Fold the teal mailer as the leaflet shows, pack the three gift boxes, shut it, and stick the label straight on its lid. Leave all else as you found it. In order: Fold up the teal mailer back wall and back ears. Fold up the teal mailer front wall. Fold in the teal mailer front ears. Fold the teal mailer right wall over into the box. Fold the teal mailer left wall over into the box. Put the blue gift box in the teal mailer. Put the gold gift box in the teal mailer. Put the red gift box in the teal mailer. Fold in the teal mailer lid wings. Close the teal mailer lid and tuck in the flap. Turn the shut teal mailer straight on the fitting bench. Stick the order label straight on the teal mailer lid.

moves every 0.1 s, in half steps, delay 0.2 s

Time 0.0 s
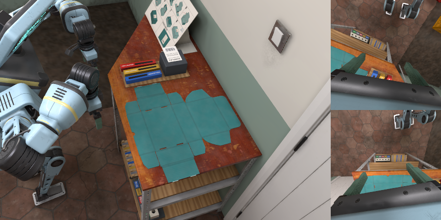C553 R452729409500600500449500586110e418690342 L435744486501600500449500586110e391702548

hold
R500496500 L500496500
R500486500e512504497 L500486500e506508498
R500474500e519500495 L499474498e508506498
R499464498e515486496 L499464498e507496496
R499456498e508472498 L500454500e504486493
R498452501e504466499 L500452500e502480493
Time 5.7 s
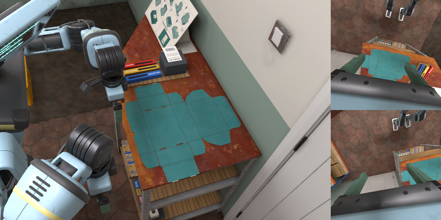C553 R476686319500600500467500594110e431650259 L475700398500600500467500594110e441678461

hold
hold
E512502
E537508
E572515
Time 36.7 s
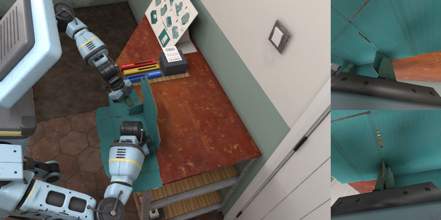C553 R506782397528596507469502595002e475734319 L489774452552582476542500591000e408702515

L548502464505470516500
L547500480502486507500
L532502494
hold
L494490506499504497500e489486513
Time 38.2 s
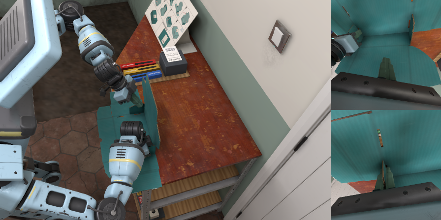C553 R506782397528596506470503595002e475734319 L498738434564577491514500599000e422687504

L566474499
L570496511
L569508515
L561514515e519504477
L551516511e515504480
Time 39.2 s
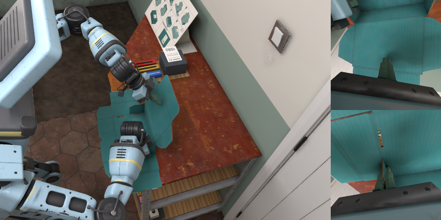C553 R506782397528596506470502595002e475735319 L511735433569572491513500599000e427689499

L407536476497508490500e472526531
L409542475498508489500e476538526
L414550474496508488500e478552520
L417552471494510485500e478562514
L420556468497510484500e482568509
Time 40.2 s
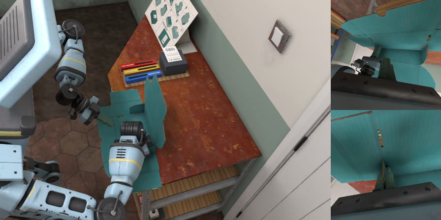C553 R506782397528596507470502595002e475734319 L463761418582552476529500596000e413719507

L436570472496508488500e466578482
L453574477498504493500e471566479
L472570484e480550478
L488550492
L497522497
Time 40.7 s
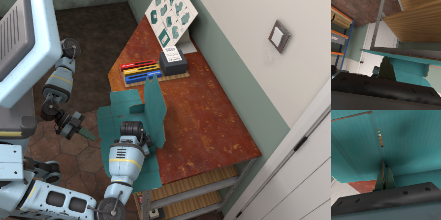C553 R506782397528596507470502595002e475735319 L447779411585544470534500594000e405738503

hold
hold
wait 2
L504502501
L506502502
hold
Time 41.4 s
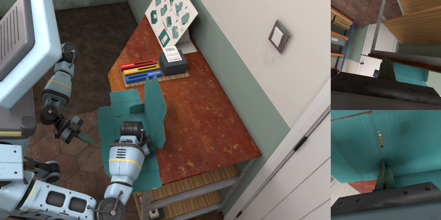C553 R506782397528596506470502595002e475735319 L447782411585544470534500594000e405739502

hold
L515520501
L528536499
L540530499e514500490
L547512499e522488491
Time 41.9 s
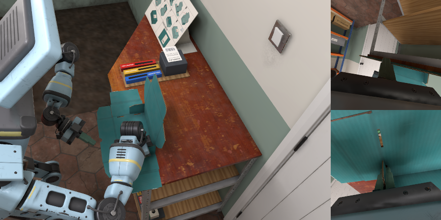C553 R506782397528596506470502595002e475735319 L450786411585544470534500594000e405740501

L540486499501500503500e524478498
L529464502502500505500e525470502
L520446503501500509500e525460507
L522436503503500510500e529452508
L532438507505500510500e532444507
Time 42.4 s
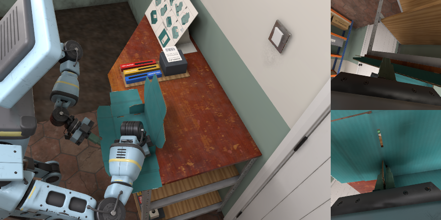C553 R506782397528596507470502595002e475735319 L458780411583547470534500594000e411734501

L540446507504500512500e530440506
L553456512504500512500e527438507
L562468515505500510500e524440504
L568484517505500510500e521448501
L568498517504500512500e520456496
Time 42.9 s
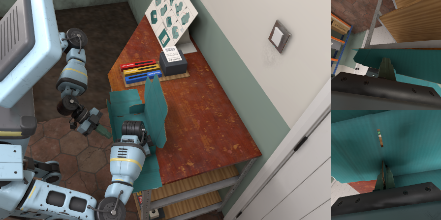C553 R506782397527596506470502595002e475734319 L469769413576558473533500594000e419718503

L556512515504500512500
L542516512505500510500
L525512508
L510504508
L481492506498498493500
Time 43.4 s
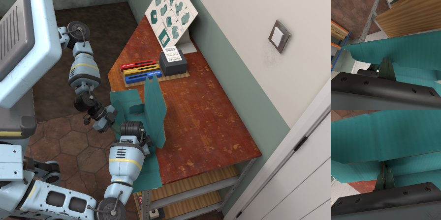C553 R506782397528596507470502595002e475734319 L481770416570566474534500594000e423711501

L454486510496498486500
L430494520495500484500e452532536
L417506531493500483500e436536544
L420522549494498487500e419538552
L429536564e407526555
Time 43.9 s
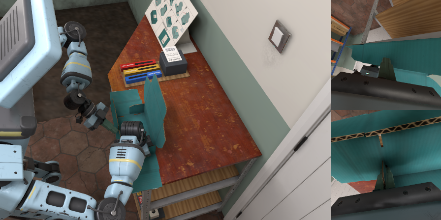C553 R506782397528596507470502595002e475735319 L467768419578557472534500594000e413717508

L448534571502490513500e434494543
L468524567506482532500e474464527
L480518565511480542500e497450516
L482518564512480544500e504446512
L485518567513478543500e507448509
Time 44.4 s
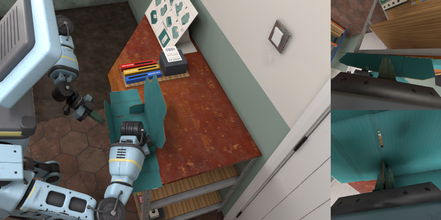C553 R506782397528596507470502595002e475735319 L454775437570569482523502597000e399714519

L490516571513480541500
L511510572514488528500
L534504567509496516500
L549496549497502514500
L559486527488504515500
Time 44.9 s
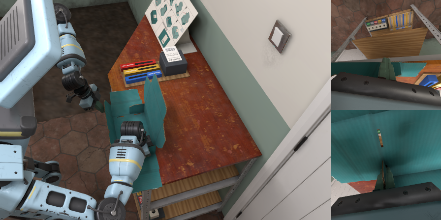C553 R506782397528596507470502595002e475735319 L455778455548588499510496599000e398702521

L565480501484506516500e525462490
L563478477482506515500
L550480458489504513500
L533488442498502512500
L510496434509500510500e570490450
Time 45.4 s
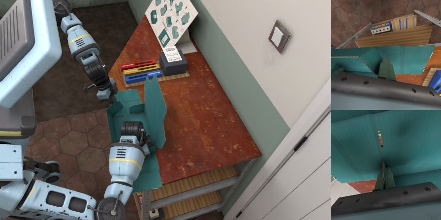C553 R506782397528596507470502595002e475734319 L470772453535592486514510599000e406694518

L494504437515496505500e567492447
L482510447513496498500
L478516461510498495500
L484512480506498496500
L496500494503498499517
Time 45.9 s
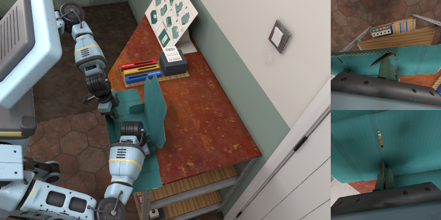C553 R506782397528596507470502595002e475734319 L468773438533594496512500599000e420694506

L503474503494492504500
L507446509489484507535
L509428518489476507500e479456518
L512424525493472502511e480454514
L514454534504472489500e487472508
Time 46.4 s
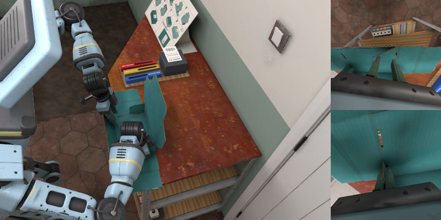C553 R506782397528596507470502595002e475734319 L468766439531595496503504600037e420692507

L513490543516474478500
L517514544521476471500
L517534542521480471500
L522560529513488481500
L525580515e515548488
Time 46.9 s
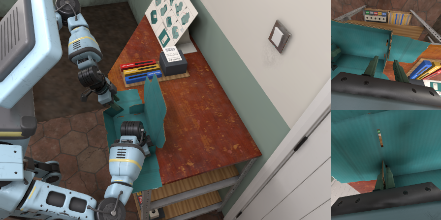C553 R506782397528596507470502595002e475735319 L471759449546588513479497598042e417686509

L522580510e513544486
L519568507500500500495e511538487
L530546506e510528489
L544522509500500500495e513510487
L545526509
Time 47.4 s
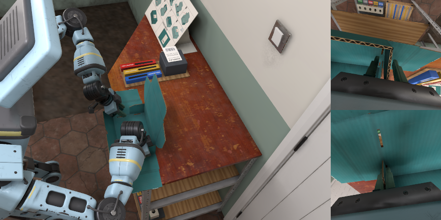C553 R506782397528596507470502595002e475734319 L478777452550585518475494597037e421698506

L539526509502500501484
L522522503
L506516500501500496482
L499514497
L498518499
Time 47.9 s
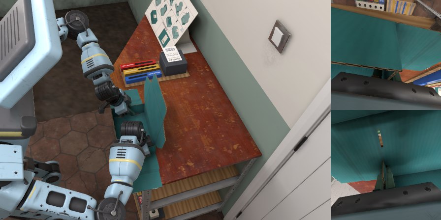C553 R506782397528596507470502595002e475735319 L486779454549586517475494597009e423699503

L498520506
L496522507
L496526507
L496528507
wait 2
R499516496
R499508496489498501518
R499506496
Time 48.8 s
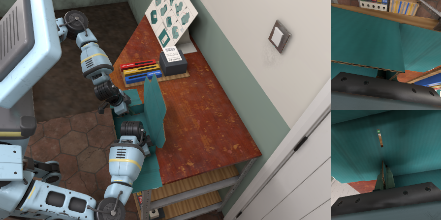C553 R506782397528596507469502595002e475735319 L486779452550585514476498597002e422700504

hold
hold
R497504509499498502510
R490496516504496499500
R481486530510490495516 L496528505
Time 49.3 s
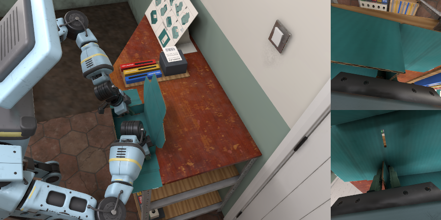C553 R507782395529596502469507595025e476734319 L486779452550585515475498597002e422700504

R481478538513486492500e503494499
R484472539515484488504
R496478549514478484500
R506490555510474482500
R518498546506480487500
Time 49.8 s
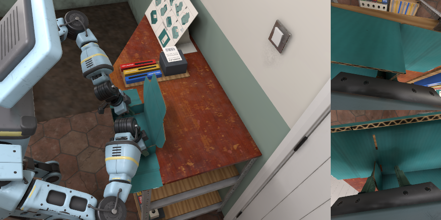C553 R503777403534593514460501592047e476733319 L486779452550585515475498597002e422700504

R522500533505488493500
R515502518
R504502501500500500496
R489502477496512507500
R474502453493522514489
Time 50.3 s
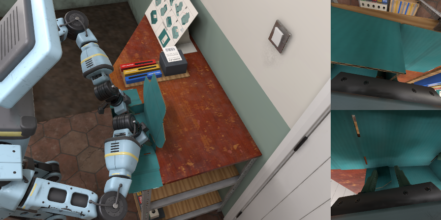C553 R505775413540589524447500585047e477733323 L486779452550585515475498597002e422700504

R460500431490526522500
R451500415489524526487e495498452
R448498412491512520500e492494438
R455494417494498511489e487492426
R478494410497486501500e481484407
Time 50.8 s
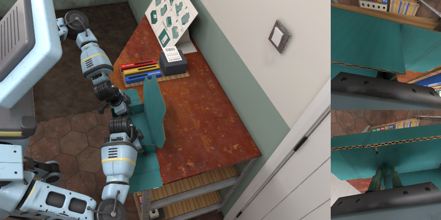C553 R495775396528595511464500593019e475733312 L486779452550585514475498597002e422700504

R500496403501480498493e473474389
R497498406501480496500e464470390
R476500418501480498500
R444500442500484500500
R424504474497488501500
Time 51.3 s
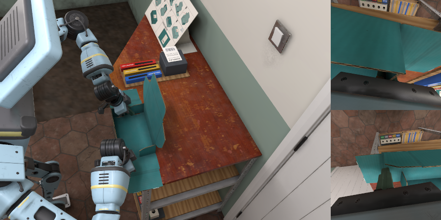C553 R490773372526595515451500587000e467727285 L486779452550585514475498597002e422700504

R438510521497492501500
R465514558
R504514563501498503500
R534510550504498508500
R555506538509498516500e515492518
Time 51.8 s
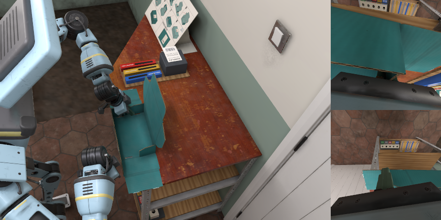C553 R475775374524596516444500583000e467732290 L486779452550585514475498597002e422700504

R562502536511496523500
R556500547510496527500
R540500562504496527500
R518500572494498523500
R496500573487498519500
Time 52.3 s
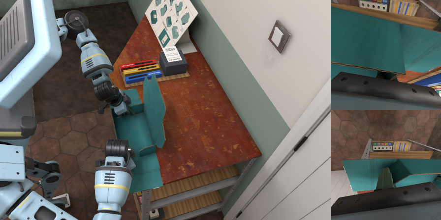C553 R489776385506597524443484581000e472731300 L486779452550585515475498597002e422700504

R473502565480498514500
R458502553478498509500
R454502535486500504500
R461504516
R479502505
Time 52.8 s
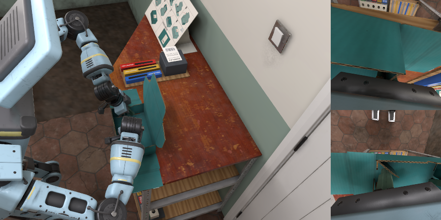C553 R483775402492599509444487582000e477732322 L486779452550585515475498597002e423700504

R497502501
R523502489506500502500
R545504473511500499500e501492454
R555502456515500494500e496490431
R552500442518502489500e485492414
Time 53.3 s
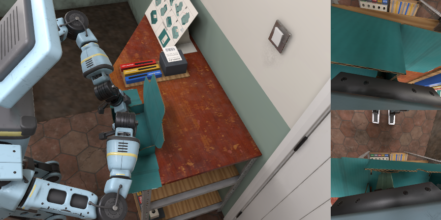C553 R483776401492599512444486582000e477732318 L486779452550586514476498597002e422700504

R533494429515504482500
R514490422512508472500
R501492435505514466500
R495494454504520463500
R492498468505524461500
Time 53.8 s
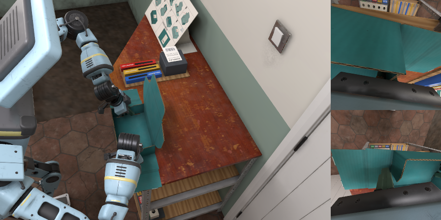C553 R491775385506597524444484582000e472730298 L486779452550585514476499597002e422700504

R491500470505524461500
R490500467505522461500
R486502466507522460500
R485508465510518459500e464522469
R481512464512516458500e457522464
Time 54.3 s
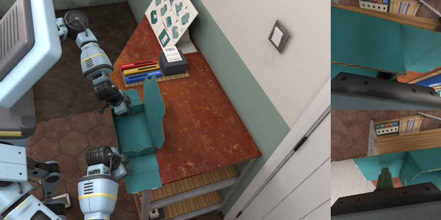C553 R488774373549585522460499592000e462734284 L486779452550585514476499597002e422700504

R479512463514514458500
R478512465514512458500
R481512468512510464500
R484508473510510470500
R493504485507506481500
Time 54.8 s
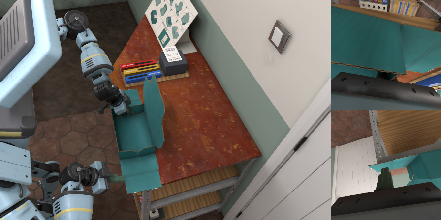C553 R481777364579557522472501596000e449740275 L486779452550586514476499597002e422700504

hold
hold
hold
R517536506502500488500e499514510
R530566510505500480500e493526519
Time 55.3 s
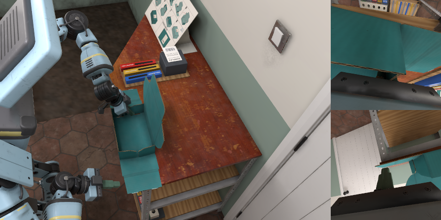C553 R479778361586547522476500597000e446742274 L486779452550585514476499597002e422700504

R540558514503500484500e499522521
R543522517501500496500
R534482512497500508500
R519450507496500518500
R506432508497498522500
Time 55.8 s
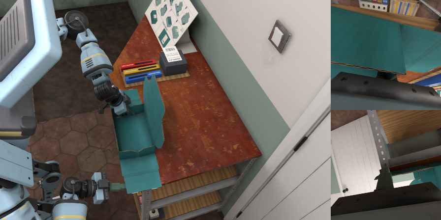C553 R488787363590538522476500597000e448744278 L486779452550586514476498597002e422700504

R499428516499498527500e534468505
R491434533508498532500e538476517
R487440550518498534500e536486525
R482450564524496536500e535494533
R482458570524494536500
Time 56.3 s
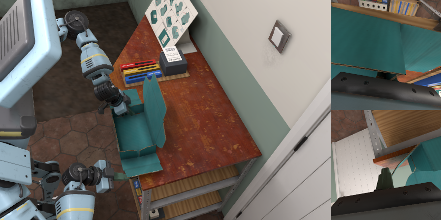C553 R487770369577558525476491597000e456738280 L486779452550585515474498597002e422700504

R496466568521492532500
R515472560514492526500
R539474545508494520500
R557474530502496513500
R564474524499496508500
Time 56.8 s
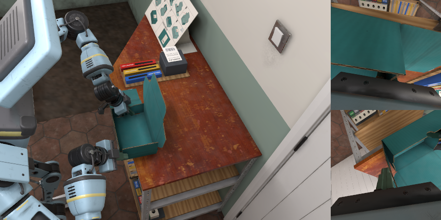C553 R487759386557572540477468592000e465736290 L486779452550585515474498597002e422700504

R562474523497496508520e529472525
R544486526488498504500
R522500527477498500540
R510520527466498499529
R509532524460498499533
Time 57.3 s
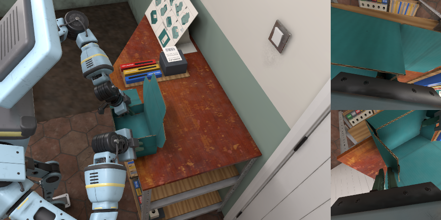C553 R500753392550578537477471593025e473731300 L486779452550585515475498597002e422700504

R509546518464500500500
R511554512472500501500
R508560507484500503494
R506560506494502504477e494516511
R507562505496502505500
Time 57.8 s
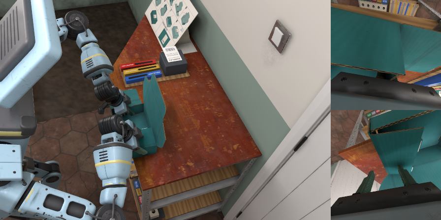C553 R502763397549586513475499597065e476732315 L486779452550586515474498597002e423700504

R508562501496502505489
R504556499
R503546499499500504500
R504528495
R506510494499500502487
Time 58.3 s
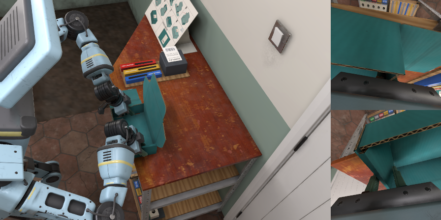C553 R503775398547588512476500597035e474736316 L486779452550586515474498597002e423700504

R507504492
R511502487498502499477
R511502487
hold
hold
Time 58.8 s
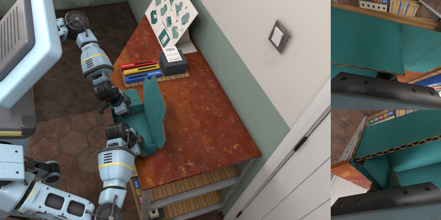C553 R503779397545589512475499597009e474736314 L486779452550586515475498597002e423700503

hold
hold
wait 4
R508514501502504501509 L495526509511502499509
R509524503 L495524509
R509532503 L497516508
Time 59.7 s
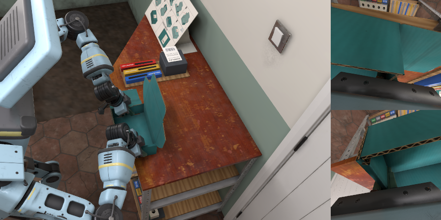C553 R503779397545589511474501597008e474736314 L486779452550586515475498597002e423700503

R508534503500502500509 L496508505505500498522
R508536503
R508540503 L499508504
R508540503
L501506503503500499500
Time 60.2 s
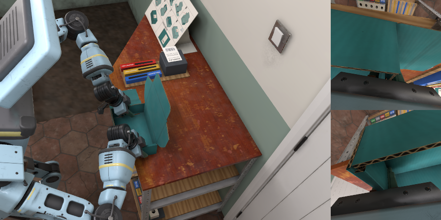C553 R504781397545589511475500597010e473738315 L486779453550585517475495597026e423700503

L497486501
R508536503 L493458502e492468510
R506522502 L489430502497500497500e483452519
R506508502e501496498 L484418505495500496497e471450528
R506504502 L469430517494500492500e454464541
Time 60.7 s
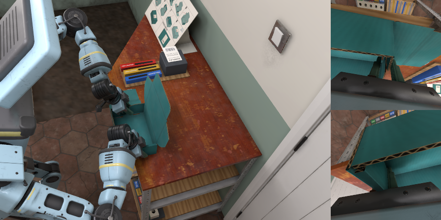C553 R504781397544589511475500597010e473738315 L484773453550585518475495597026e422697504

L455448533496500488497e438478551
L441480549500500481500e425502557
L433506559504500476497e415522557
L430524561507500475500e410540552
L432532555508500471497
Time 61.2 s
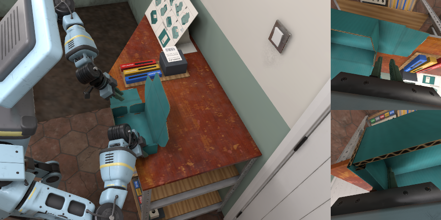C553 R504781397545589511475500597010e474737315 L470760463562577516475500597017e404691519

L438546540507500468500e414578529
L445554523507500467497e429586516
L452556515509500467500e441584505
L459550507508500471497e454572497
L475532504505500480500
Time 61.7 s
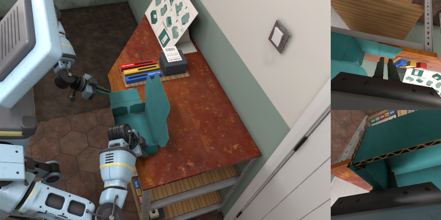C553 R504781397545589511475500597010e474737315 L454772473581555521475500597011e382710526

L491512501503500491497
L500504500501500498500
hold
R500508500501500498490 L504502501
R500512500495500496500 L514530503503498492500
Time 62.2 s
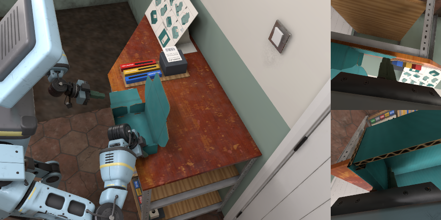C553 R504781397545589511475500597010e474737315 L451777473586547522475500597000e379716525

R500518500489500494500 L527562501507496481500
R499518502491500497500 L537558502504496482500
R500518500 L544528507e533516484
R500518500494502494500 L539490509498498506500
L523456506497500516500
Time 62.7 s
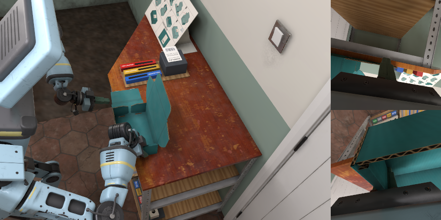C553 R504781397544589509475503597009e474736316 L458786474589537526472501596000e386724521

L510436497493500521500
L506428487488500523500e500440517
L508430471479502524500
L513436456469502521500
L516448442462504519500
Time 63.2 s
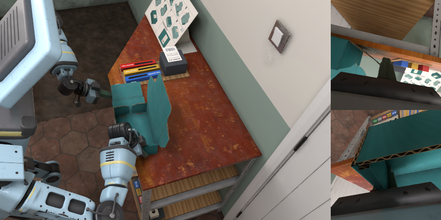C553 R504781397544589508476503597009e474737317 L461771471581555520472505596000e386711525

L519458433460504518500e527464496
L530466438464506517500e534466493
L542470451471506516500e535470491
L554474478481506512500e529472489
L563472501490504509500e527466490
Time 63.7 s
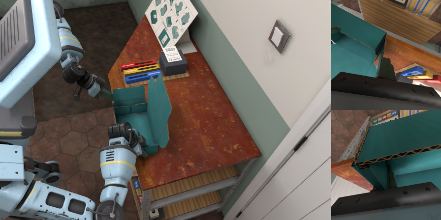C553 R504781397544589508476503597009e474737317 L468759456570571496473531591000e393702524

L568474513495504509500e527466488
L568472513497504509520
L551482505506502508500
L532496492518502510540
L522516484529502514534
